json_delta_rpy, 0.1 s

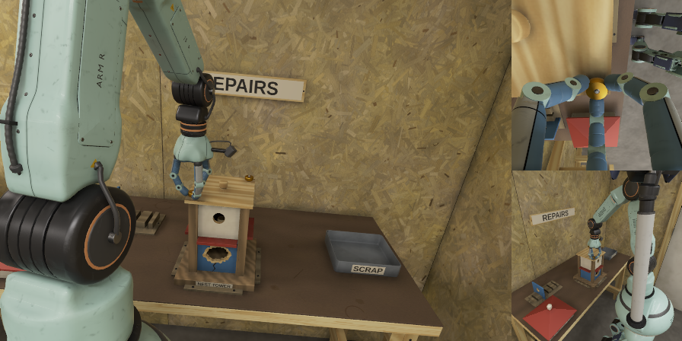R 335 -76 270, 0 0 -100, -85 53 0, 20, tips 0 -18 146, 16 9 147, -16 9 147. Base. Camera -339 -224 610, 93 -1 -37, 3 -100 9

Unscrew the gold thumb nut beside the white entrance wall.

{"arm": {"position": {"x": 0.0, "y": 0.0, "z": -0.3}, "rotation": {"roll": 0.0, "pitch": 0.0, "yaw": -3.9}, "grip": 0.13, "thumb": {"thumb_x": 0.0, "thumb_y": -4.1, "thumb_z": 1.5}, "index": {"index_x": 5.1, "index_y": 3.0, "index_z": 2.0}, "middle": {"middle_x": -5.6, "middle_y": 3.0, "middle_z": 2.0}}}
